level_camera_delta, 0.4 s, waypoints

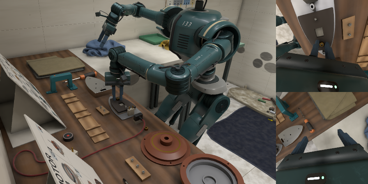R -203 377 1287, -47 87 -13, -26 0 97, 100. L -73 519 898, 0 100 -1, -99 0 -16, 20. Base. Camera 558, 2 48 88, 100 -4 0

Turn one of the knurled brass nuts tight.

R500500500 L500501500501509500490 B500500500
